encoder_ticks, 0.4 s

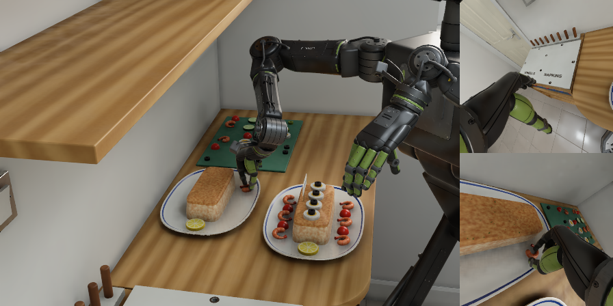R joints 84 65 -113 122 55 -101 154, 349 -380 34, -1 -1 -100, -2 -100 1, 8, tips 15 30 124, 15 62 125, 7 44 70, -10 41 63, -22 40 56. L joints 97 51 -66 125 74 -99 68, 431 178 316, 0 0 -100, -100 0 0, 96, tips 15 12 123, 21 -106 124, 4 -106 125, -13 -107 122, -28 -104 102. Torso joints 432. Base. Camera 1171 915 858, -46 -78 -43, -85 52 -4
3006,2785,760,3433,2679,894,3801,8,15,30,124,15,62,125,7,44,70,-10,41,63,-22,40,56,3147,2633,1292,3468,2892,916,2825,96,15,12,123,21,-106,124,4,-106,125,-13,-107,122,-28,-104,102,432,0,0,2048

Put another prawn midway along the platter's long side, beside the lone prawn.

3062,2977,768,3506,2600,924,3584,9,15,30,124,15,64,126,7,44,73,-10,40,66,-21,39,59,3148,2633,1292,3469,2892,916,2825,96,15,12,123,21,-106,124,4,-106,125,-13,-107,122,-28,-104,102,432,0,0,2048
